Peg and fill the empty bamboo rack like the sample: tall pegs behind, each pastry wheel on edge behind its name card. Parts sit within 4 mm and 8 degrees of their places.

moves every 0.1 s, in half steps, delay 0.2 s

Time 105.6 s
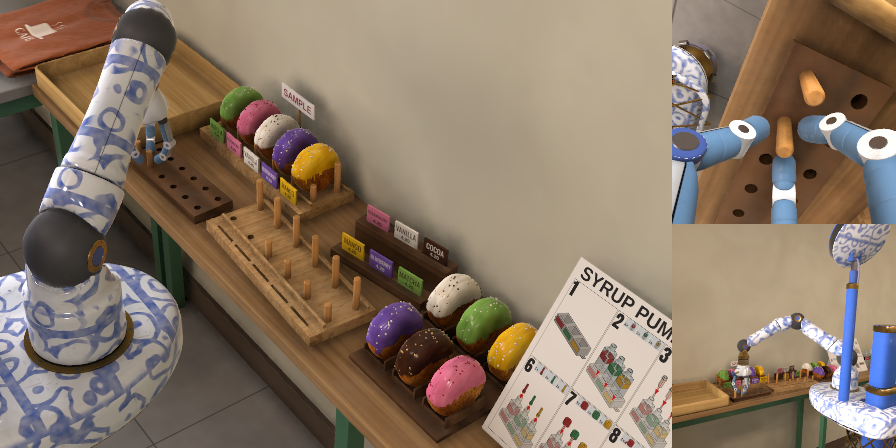C537 R419778668500600500584500554024t500480646i517510646m482510646e433679597

Rm508495500
Rt500505500i496498500m504498500
Rt500505500i496498500m504498500
Ri496498500
Rt500502499i497498499m504498499
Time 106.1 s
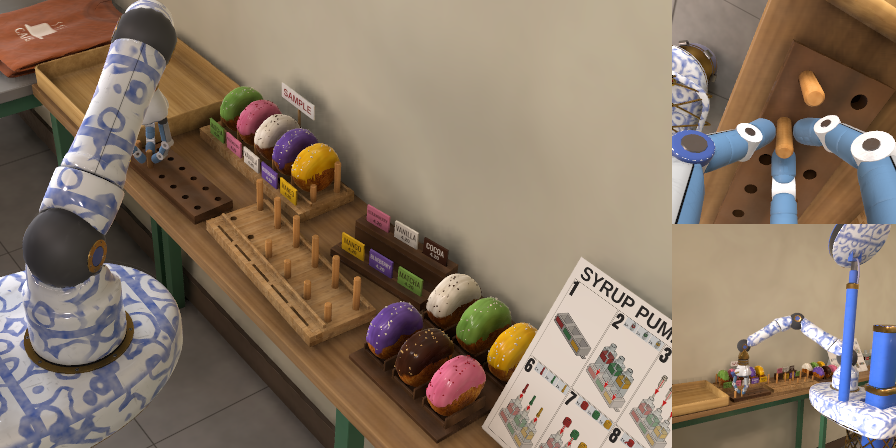C537 R419778668500600500584500554013t500486646i513508646m488507646e433679597

Rt500504497i494496496m507496496
R500498500t500505497i493495495m508495495
R500486500i493496496
R500470500
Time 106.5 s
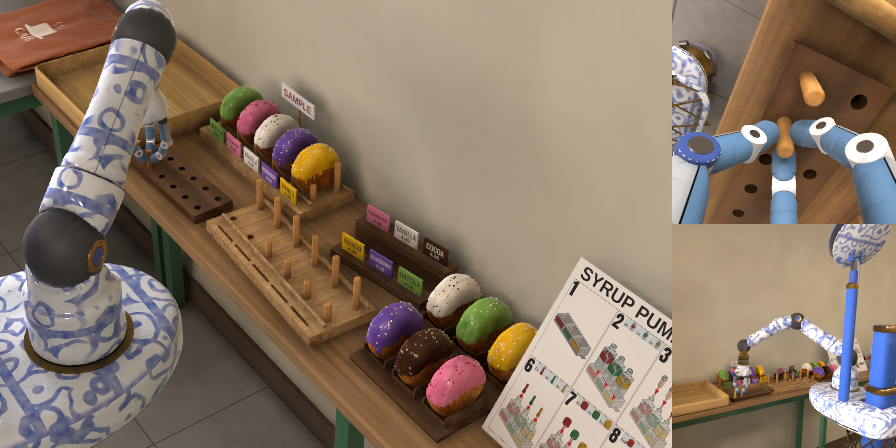C537 R419778668500600500584500554008t500488646i511506646m490505646e433679597

R504458496m507497497
R513454487
R532460464e525464463
R553470443
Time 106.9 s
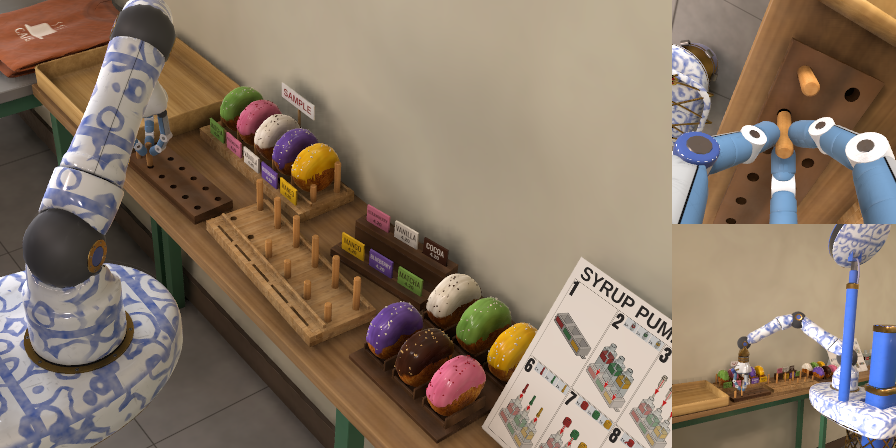C537 R419772667500600500584500554008t500488646i511506646m490505646e433674594

R567482431
R571492427
R572498423
R572500423
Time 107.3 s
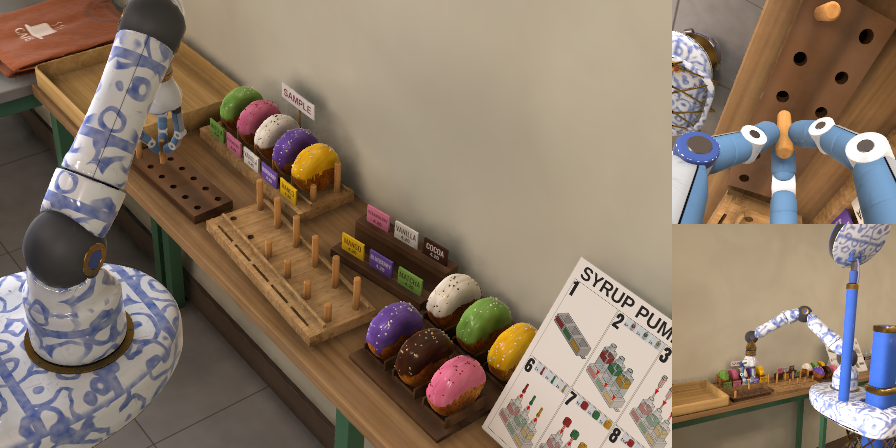C537 R431766655500600501584500554008t500488646i511506646m490505646e441665582

R572500423
R574500424
R574500424e526478442
R574500424
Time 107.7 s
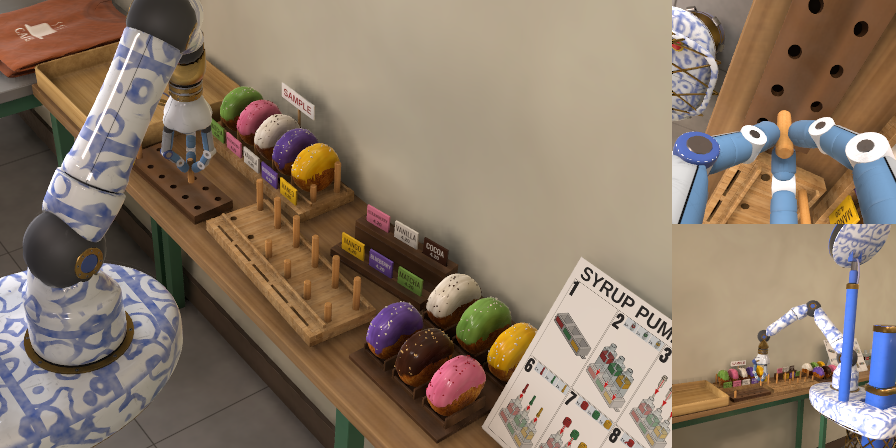C537 R446766639500600501584500554008t500488646i511506646m490505646e446658569

R574500424
R570500425i494497497m507496496
R564506431
R554512441
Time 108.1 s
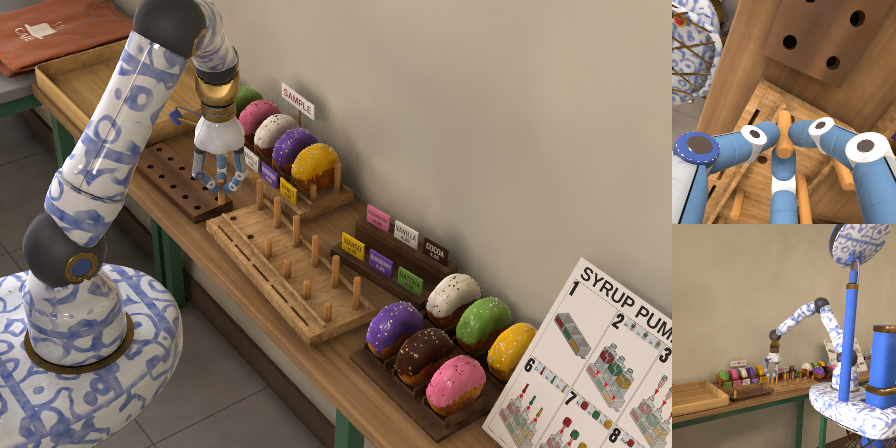C537 R461766623500600500584500554008t500488646i511506646m490505646e450654558

R535520464
R515524484
R506518497
hold
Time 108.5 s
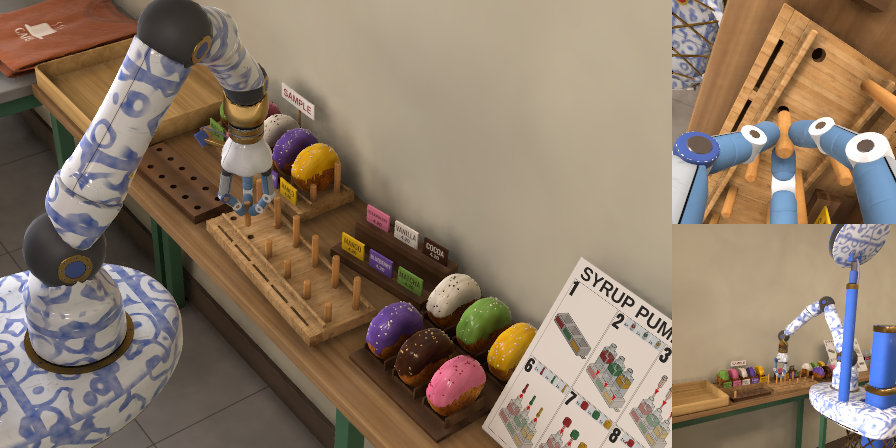C537 R471770612500600500584500554008t500488646i511506646m490505646e452654554

hold
hold
R500500500
R500504500
R500508500
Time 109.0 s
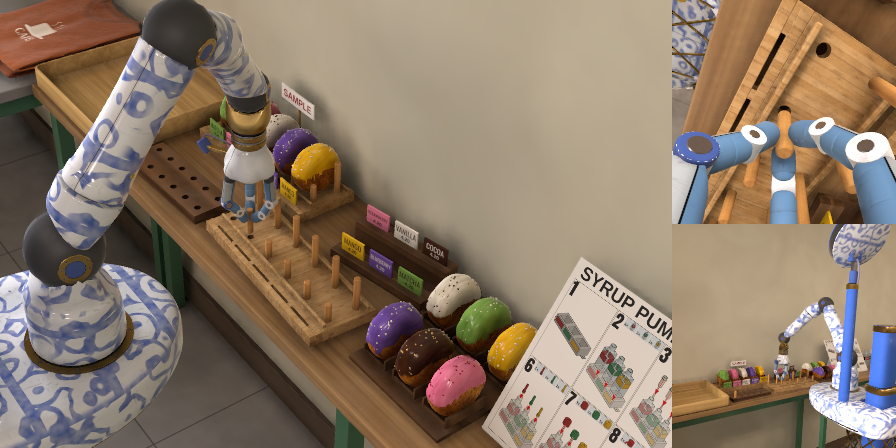C537 R471771612500600500584500554008t500488646i511506646m490505646e453654554

R500510500500500497500
R500510500
R499510499500500500500
R501510499
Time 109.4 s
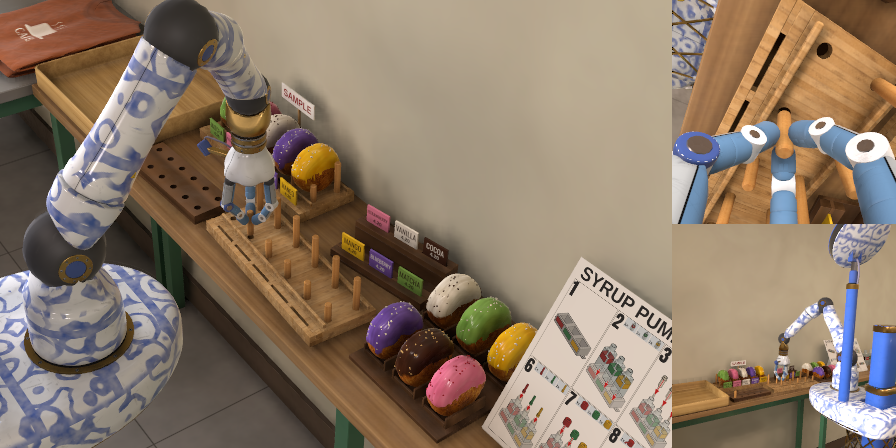C537 R471773612501600500584499554008t500488646i511506646m490505646e453655556

R500510500
R500510500
R500510500
R500510500
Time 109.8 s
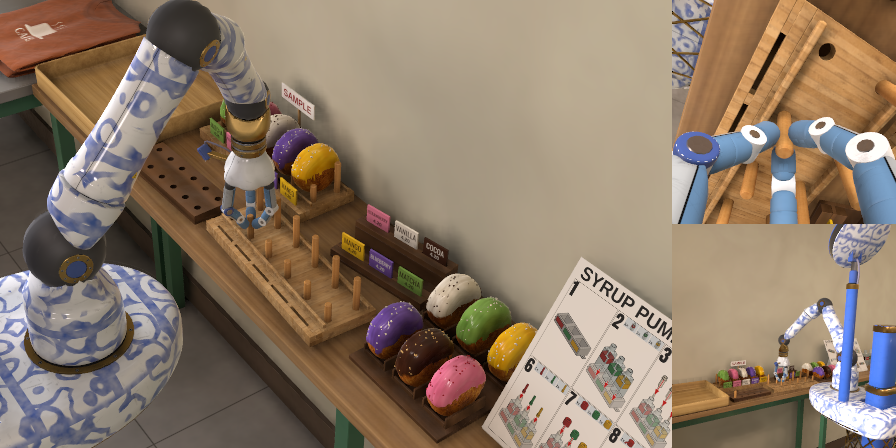C537 R471775612500600500584500554008t500488646i511506646m490505646e454656557

R500510500
R500506500
R500502500m506495496
hold
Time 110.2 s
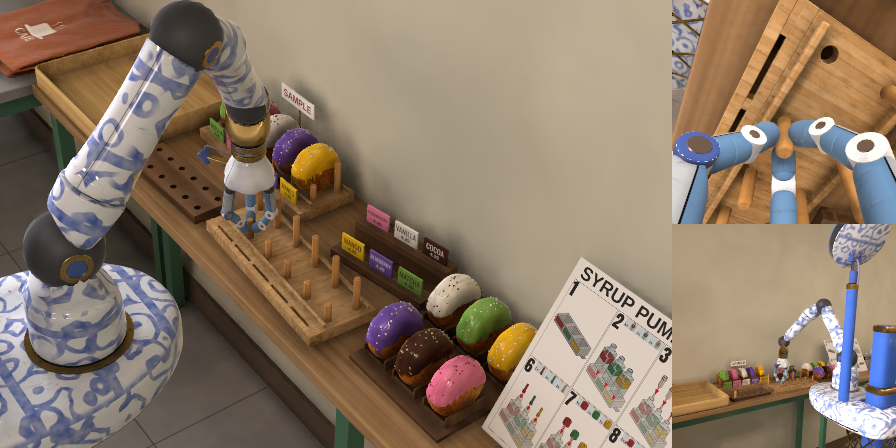C537 R471777612500600500584500554008t500488646i511506646m490505646e455657557

hold
Rt500503499i497499499m503498498
Rt500501500i500500501m500501500
Rt500499500i501500500m499501500
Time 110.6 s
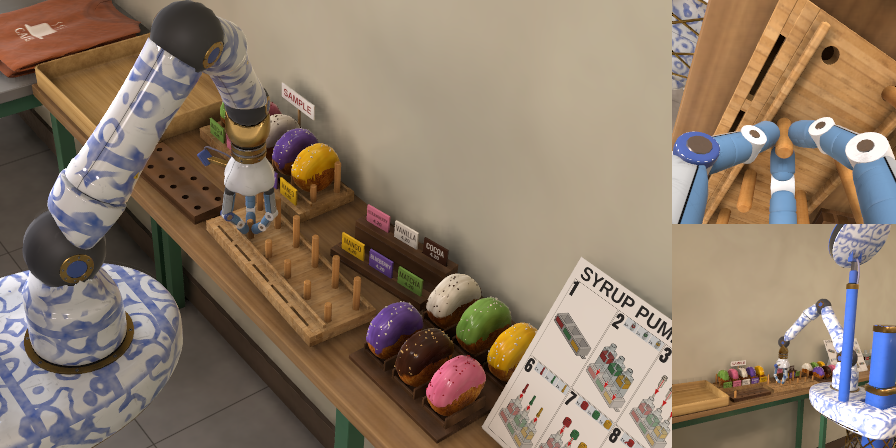C537 R471777612500600500584500554008t500488646i511506646m490505646e455657558

Rt500498500i501501500m499501500
Rt500497500i502501499m498501500
Rt500497500i503501500m498501500
Rt500495500i504503500m495503500
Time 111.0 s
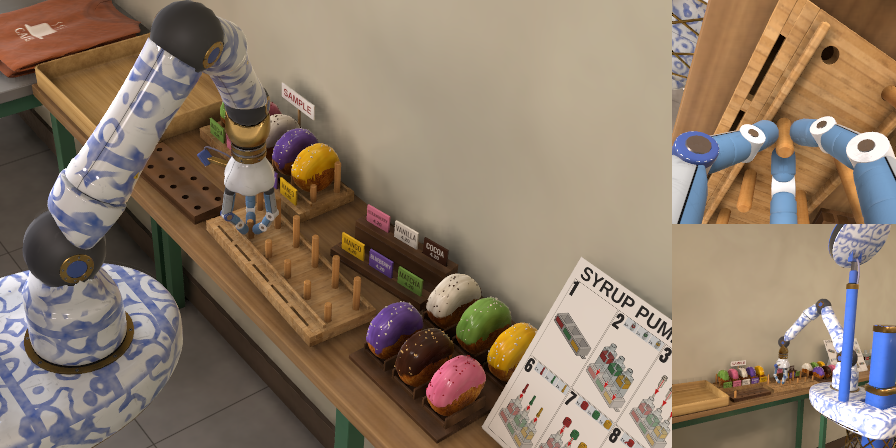C537 R471777612500600500584500554011t500486646i513507646m489506646e455657558

Rm495503500
Rt500497500i503502500
hold
R500492500t500499500
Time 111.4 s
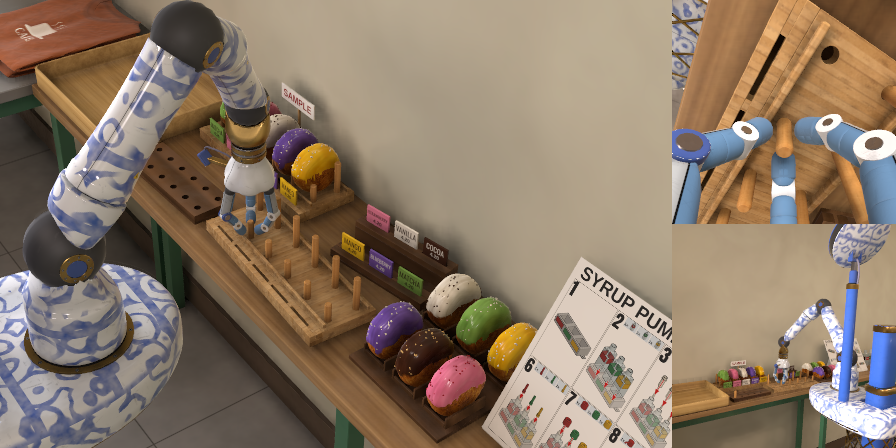C537 R471777612500600500584500554021t500481646i516509646m484509646e455657558

R499476499
R496450501m499501500
R494424506e474472469
R479424522e473476479
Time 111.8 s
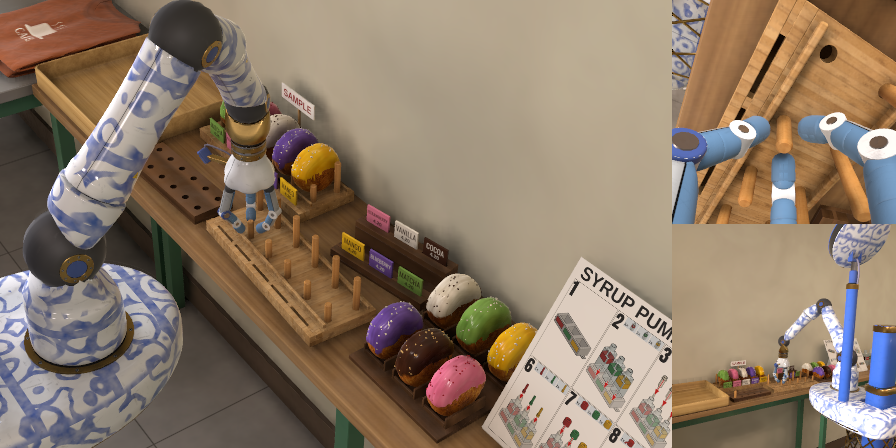C537 R471774612500600500584500554024t500480646i518510646m483509646e452654555

R457444547
R437470567
R429488576
R428498577
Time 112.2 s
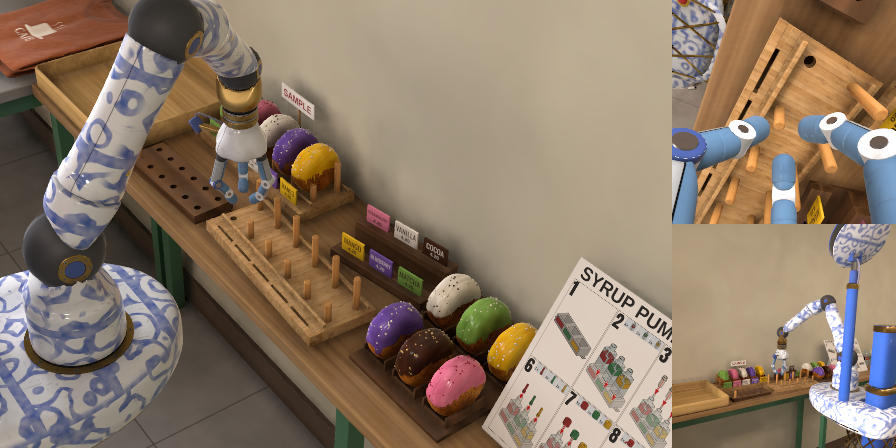C537 R465760619501600500584499554025t500480646i518510646m482510646e447651556

R426500579
R426500579
R426500579501500501500
R426500579e487534560
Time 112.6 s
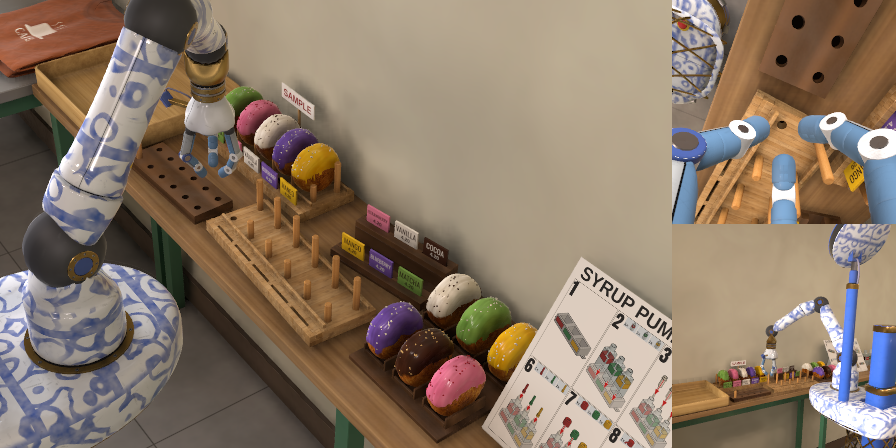C537 R449760635501600499584500554025t500480646i518510646m482510646e444656568

R426500579e484538560
R428500577
R426500579
R426502579
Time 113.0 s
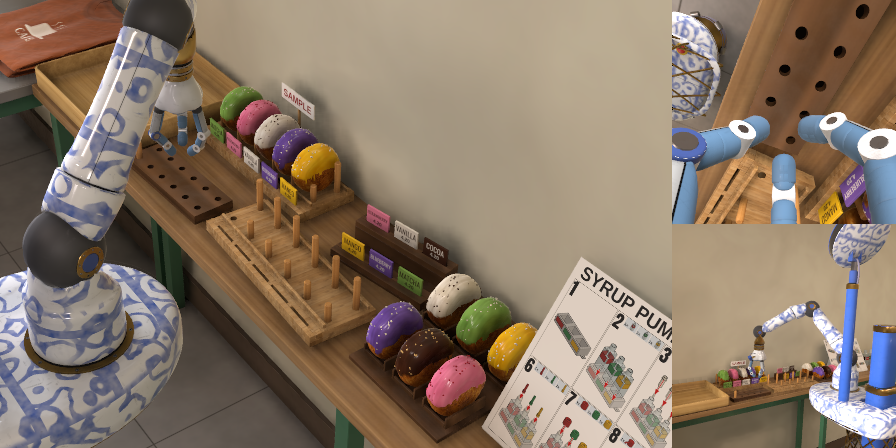C537 R434760652500600499584500554025t500480646i518510646m482510646e440664581

R428510577
R435524570
R446542559
R464548540
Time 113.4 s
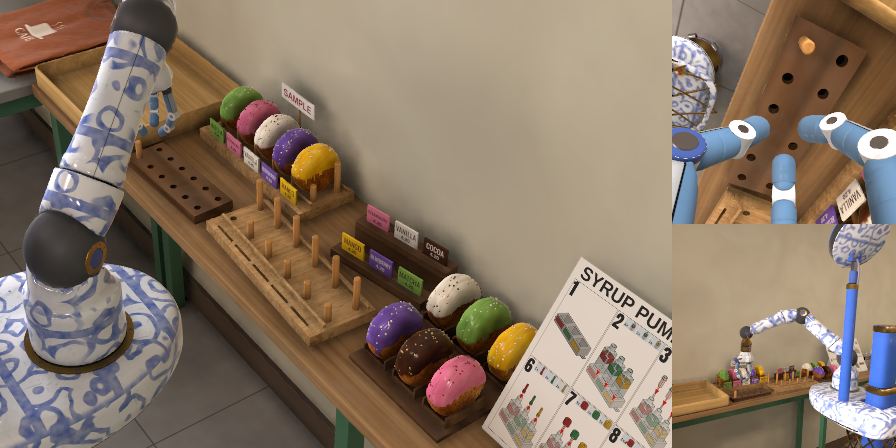C537 R419761669500600499584500554025t500480646i518510646m482510646e431676595

R485542519
R496526504
R500512500
R500504500501500501500
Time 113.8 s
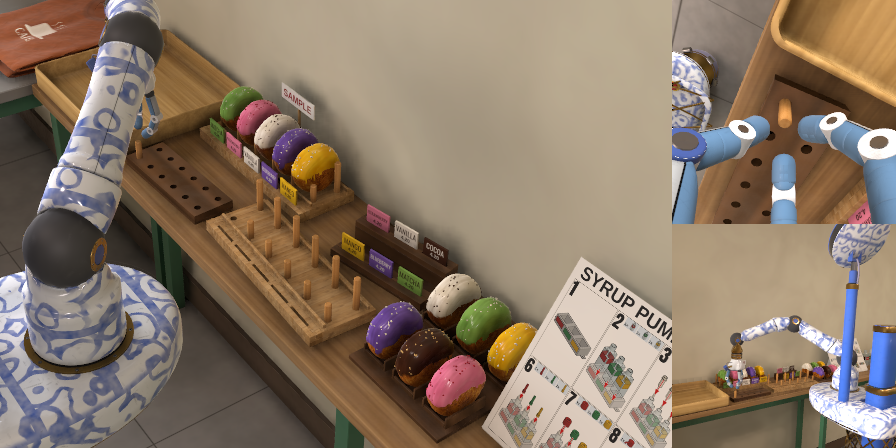C537 R412770676501600499584500554025t500480646i518510646m482510646e427683601

hold
hold
R500512500
R501524499
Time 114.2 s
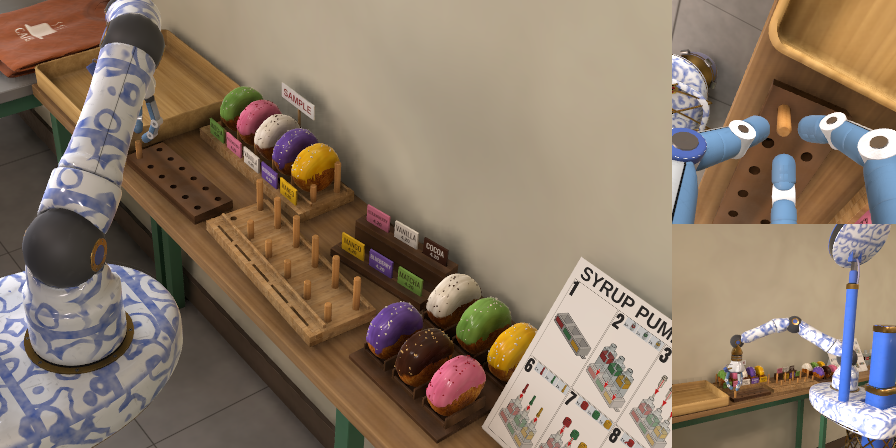C537 R412771676500600500584500554025t500480646i518510646m482510646e428683600

R501532499
R500530500
R500518500
hold
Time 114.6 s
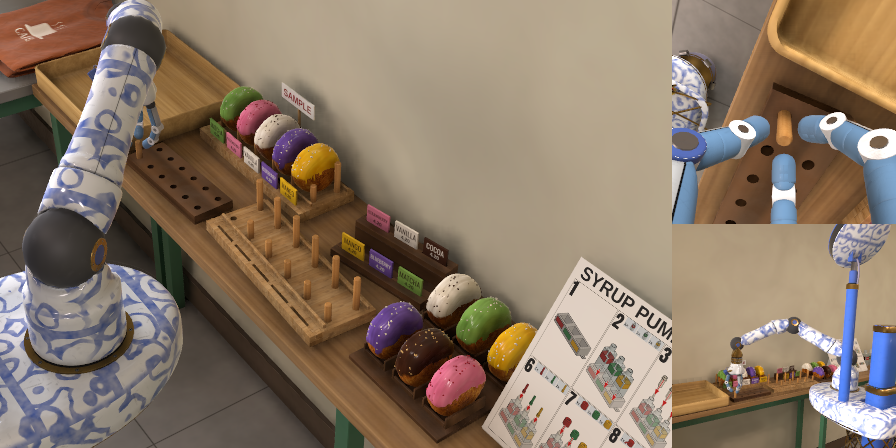C537 R412776676500600500584500554025t500480646i518510646m482510646e428686602

hold
R500500500
Rt500502500i498499500m502499500
Rt500504500i494496500m506496500
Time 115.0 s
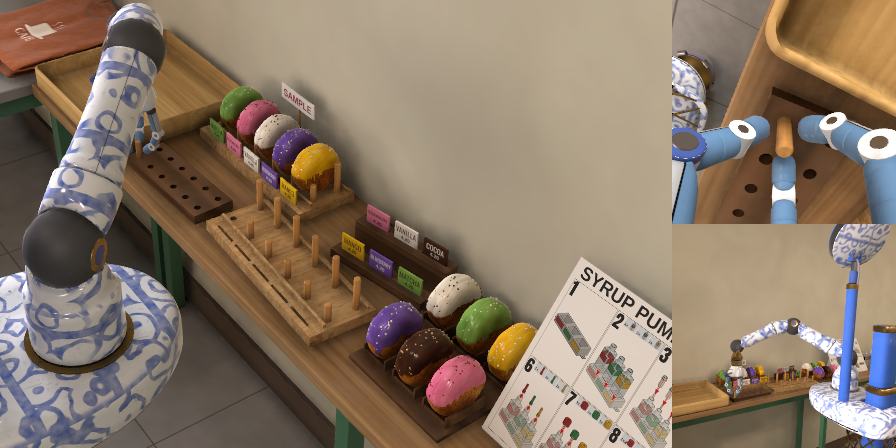C537 R412778676500600500584500554025t500480646i518510646m482510646e428686602

Rt500504500i497498500m508495500
Rt500504500i496498500m504498500
Rt500504500i496498500m504498500
Rt500504500
Rt500501499i498499499m502499499
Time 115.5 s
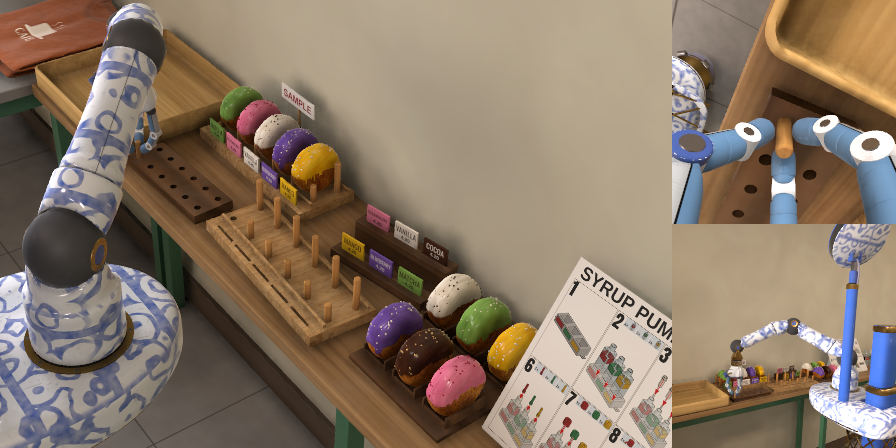C537 R412778676500600500584500554013t500485646i513507646m488507646e428686602

Rt500504498i495497497m506497497
R500496500t500505497i493496495m508495495
R500484500i493496496e507496496
R501468499t500505498
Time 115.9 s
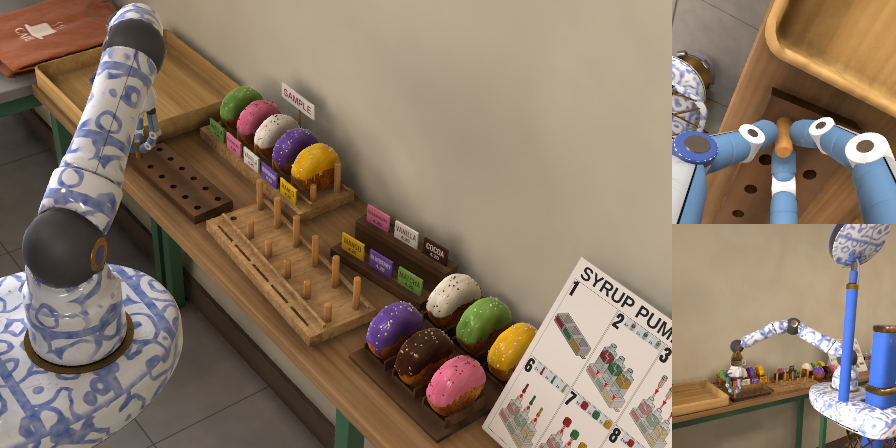C537 R412778676500600500584500554009t500487646i511506646m490506646e428686602

R504454496i494497497m507497497
R511446489
R536460466
R561478440
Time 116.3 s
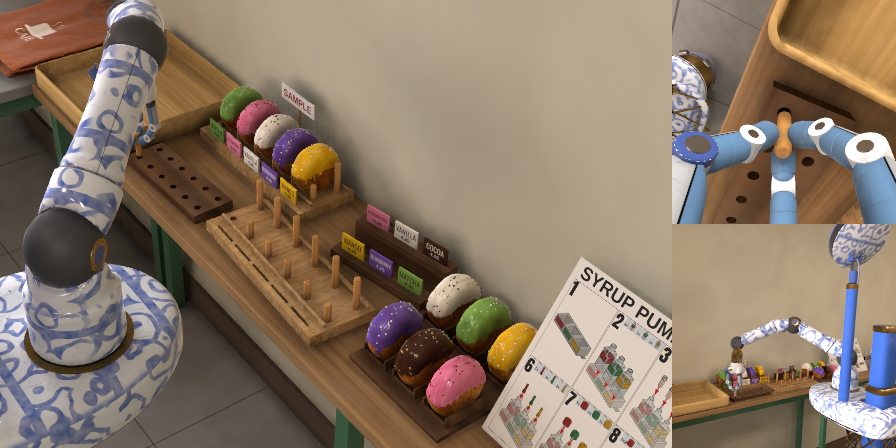C537 R413771676500600500584500554008t500487646i510506645m490505646e429681599

R577490424
R579496421
R581500420e547454437
R581500420e544460437
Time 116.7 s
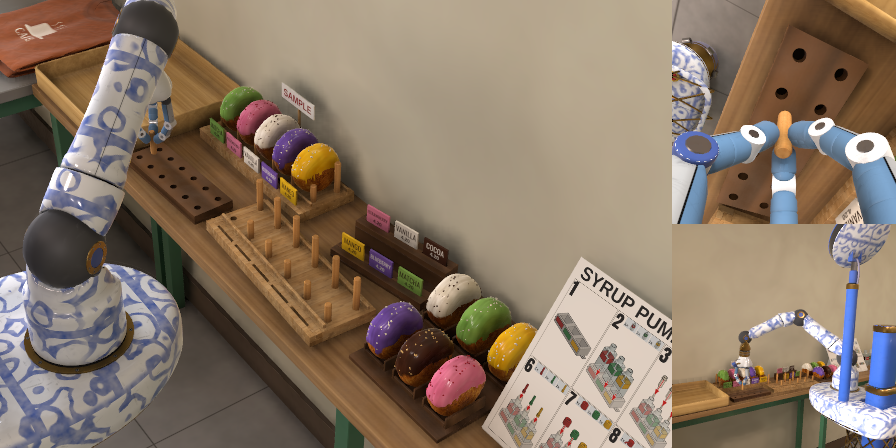C537 R426766663500600501584500554008t500487646i510506645m490506646e438669587

R581500420e537464439
R581500420e532468439
R579500421e526472439
R579500421e523474442
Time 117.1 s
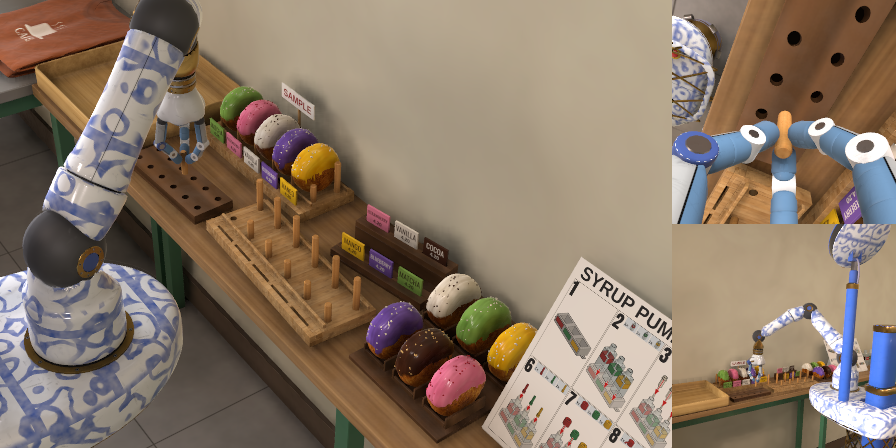C537 R442766646500600501584500554008t500487646i510506645m490506646e447661574

R574502427e520480447
R566508435499500499500e519486457
R543518458
R521526481
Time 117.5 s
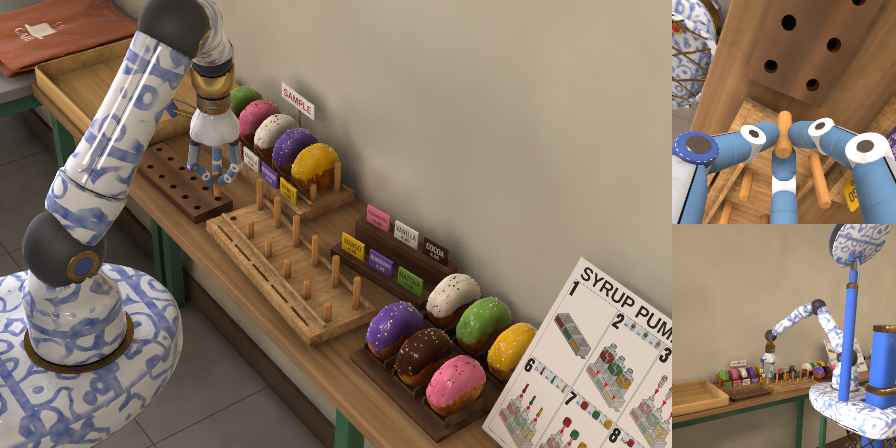C537 R458767630500600501584500554008t500487646i510506645m490506646e451657563

R504520496
hold
hold
Ri495496498m507495496
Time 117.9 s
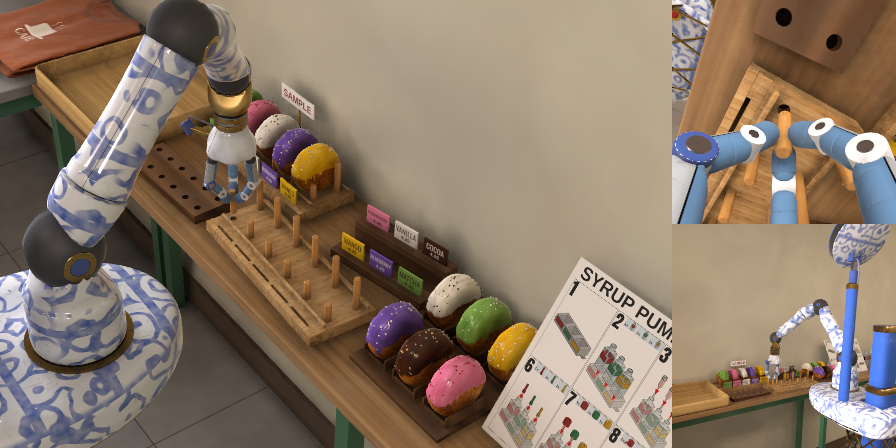C537 R462771626500600500584500554008t500487646i510506645m490506646e453658563

R501500501
R501504501499500501500
R503508500496500501500
R501510499
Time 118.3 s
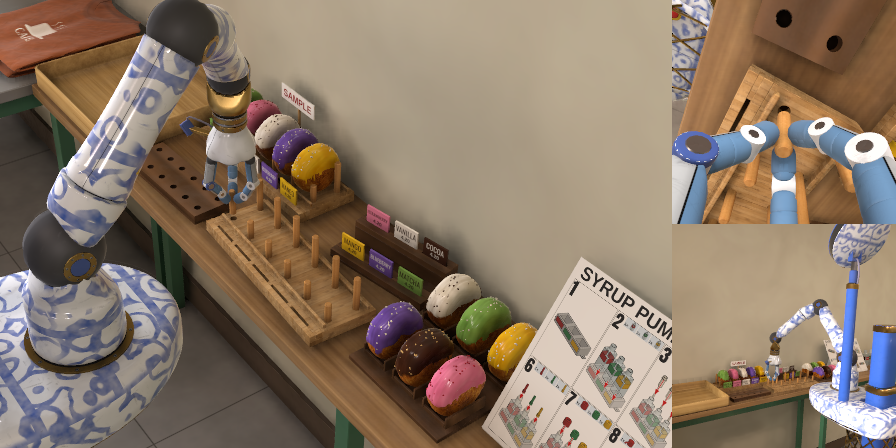C537 R462771626500600500584500554008t500487646i511506646m490505646e453658563

R500510500
R500508500
R500510500
R500510500
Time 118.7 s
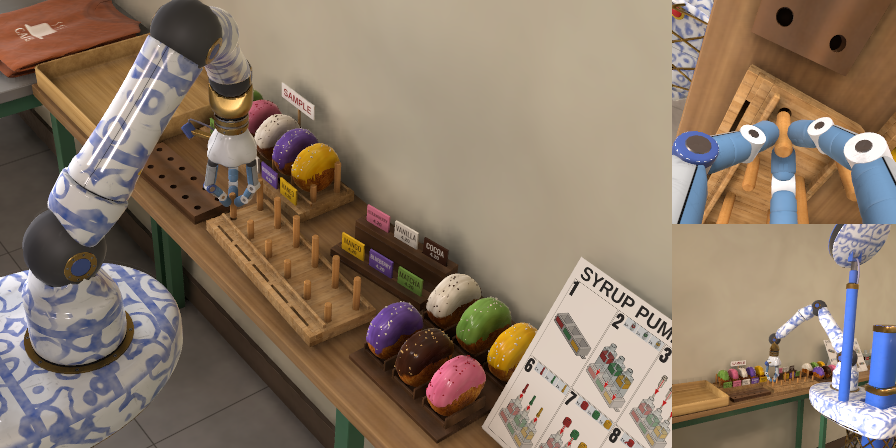C537 R463773626499600498584502554008t500487646i511506646m490505646e454659564

R500510500
R500510500
R499510499
R499510499
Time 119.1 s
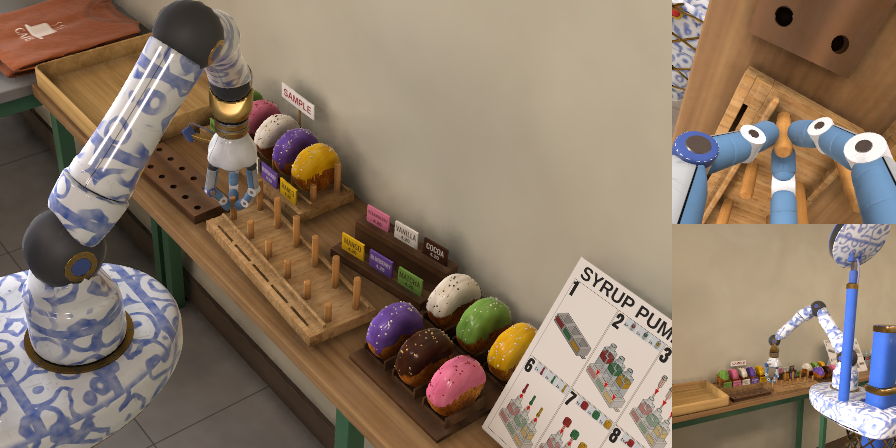C537 R463775626499600498584501554008t500487646i511506646m490505646e454660565

R500510500
hold
hold
hold
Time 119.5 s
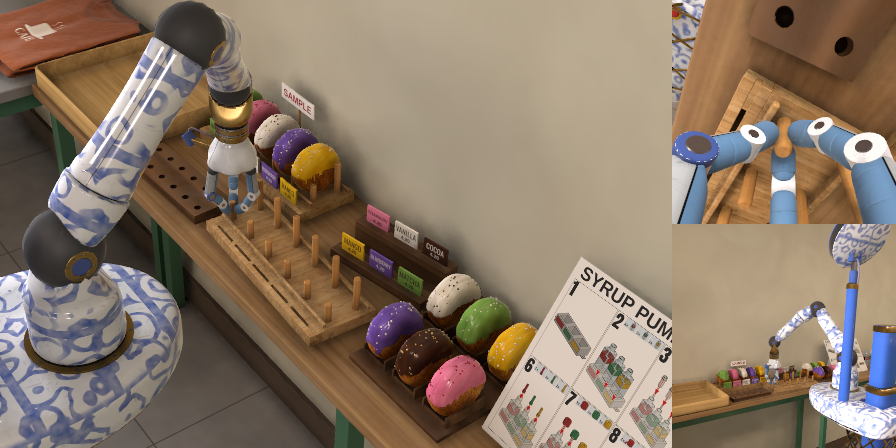C537 R463777626499600498584502554008t500487646i511506646m490505646e455661566

Rt500503499i497498498m503498498
Rt500501500i499500500m501500500
Rt500499500i501501500m499500500
Rt500498500i502501500m499501500
Rt500498500i502501500m498501500
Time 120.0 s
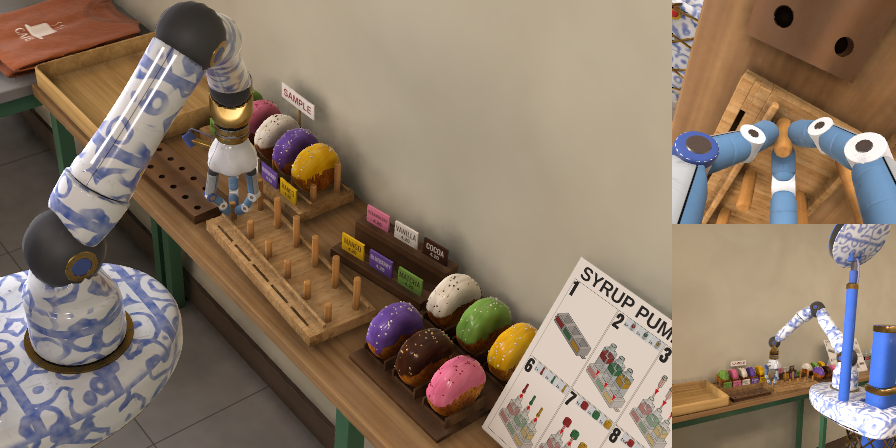C537 R463777626499600498584501554009t500487646i511506646m490506646e455661566

Rt500497500i503501500m497501500
Rt500497500i504502500m495503500
Rt500497500i503502500
Rt500498500
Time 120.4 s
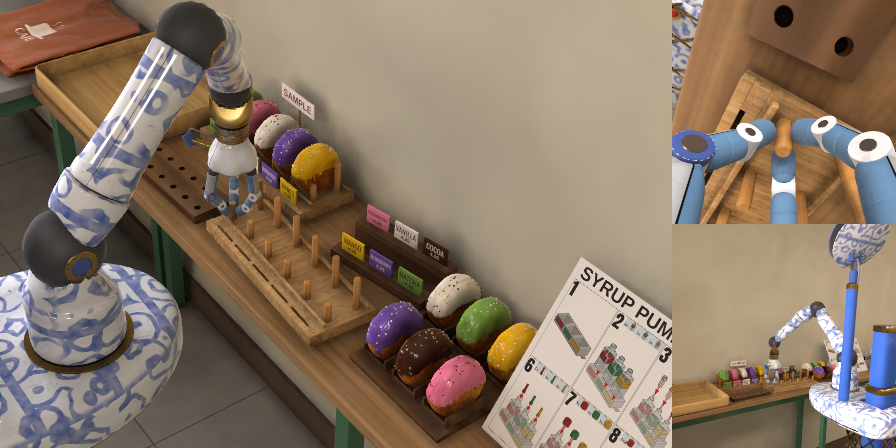C537 R463777626499600498584501554015t500484646i514507646m487507646e455661566

Rm498502500
R500492500t500499500i501501500
R500476500
R503452497
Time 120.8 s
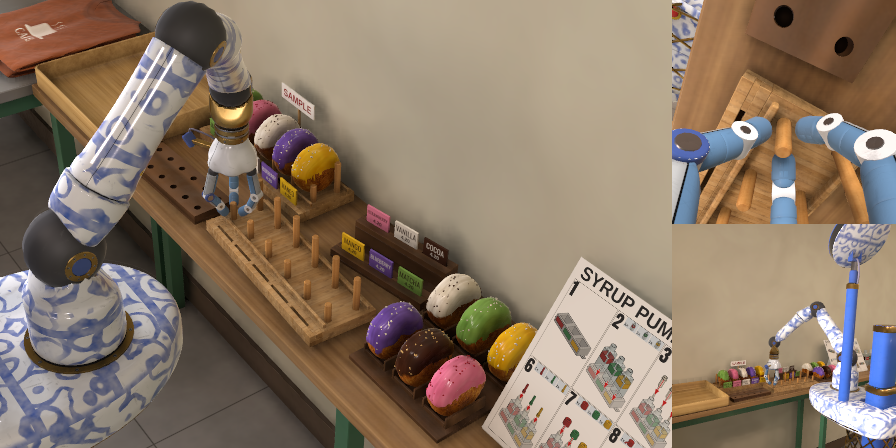C537 R463777626499600498584501554021t500481646i516509646m484509646e455661566

R507428496500496500500
R528426485500494500500
R559450471500492500500
R583476458500492500500
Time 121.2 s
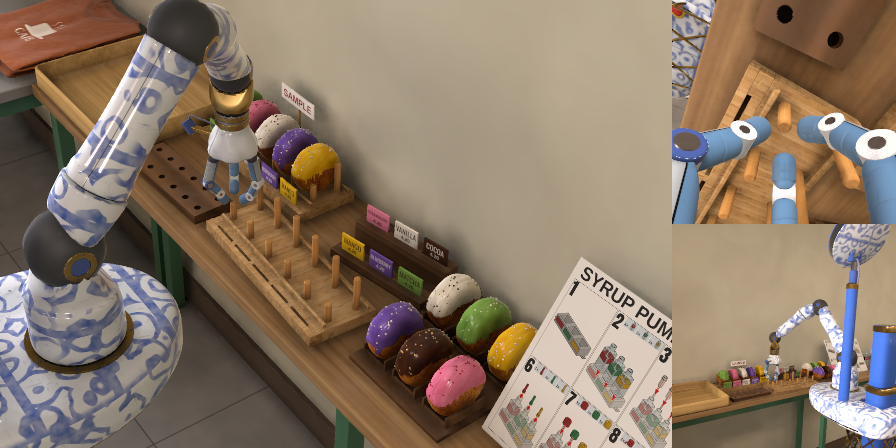C537 R464766625500600499583501556023t500481646i517509646m483510646e452655560

R591492455500492500500e533506463
R595498453500492500500
R595502453500490500500
R595500453501490499500
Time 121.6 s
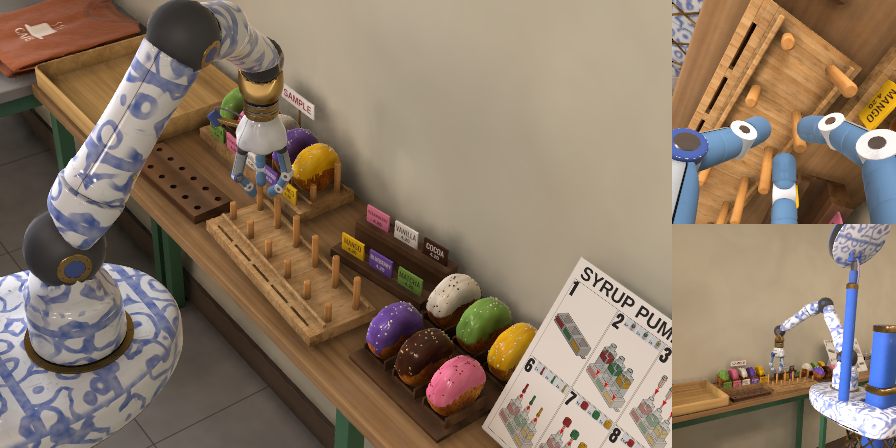C537 R481761616500600499580501560023t500481646i517510646m483510646e457656552

R595500453501492499500
R595500453501492499500
R595500453500492500500
R594504452499492499500
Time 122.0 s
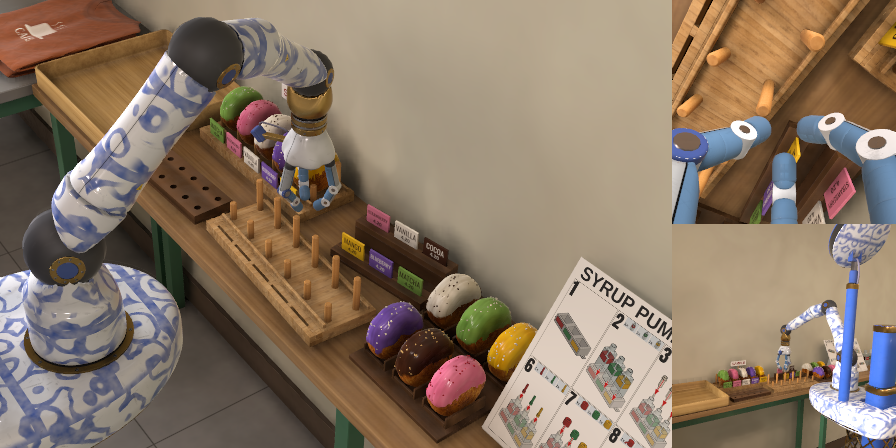C537 R501761606499600500576500566023t500481646i517510646m483510646e465659546

R593510453500492497500
R584524459501492499500e542538480
R567540468501492499500e542542485
R546548478e532536492
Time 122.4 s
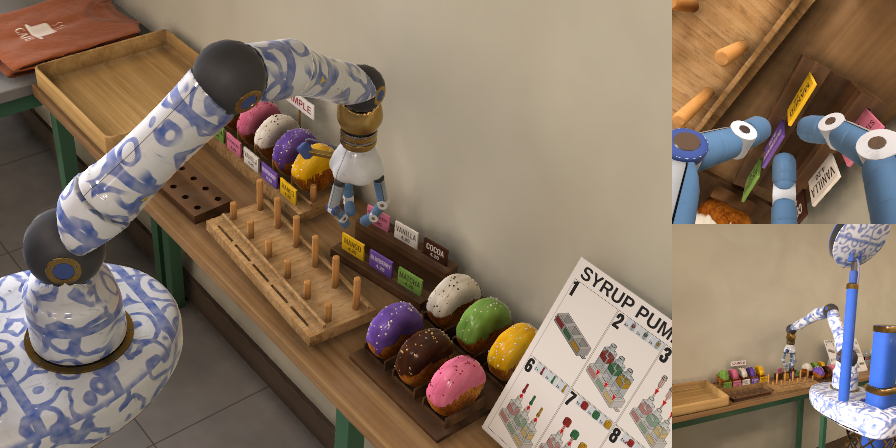C537 R521763596500600500571500570023t500481646i517510646m483510646e473666541

R521540490
R506526497
R500512500
hold
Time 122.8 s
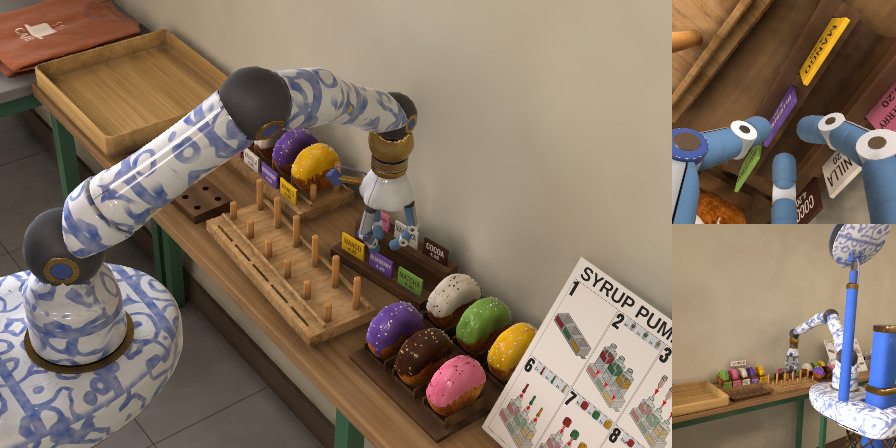C537 R529771593500600500569500572023t500481646i517510646m483510646e478672541

hold
hold
R500512500
R501524499
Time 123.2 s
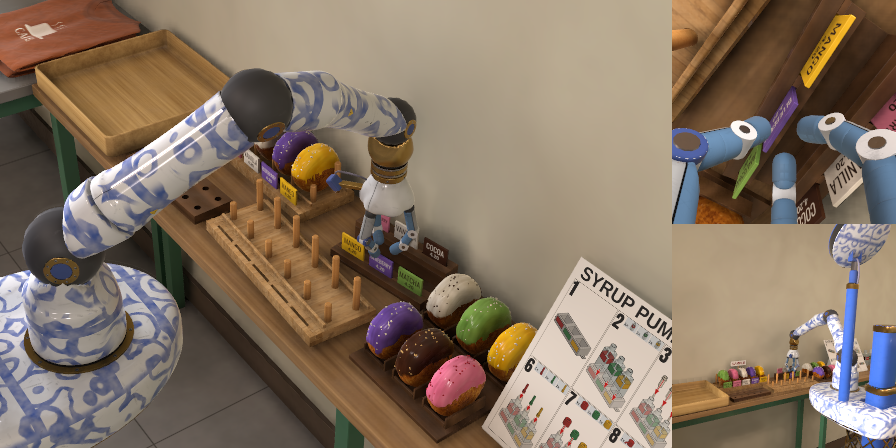C537 R529772592500600500569500572023t500481646i517510646m483510646e478672541

R501528499
R500526500
R500516500
hold
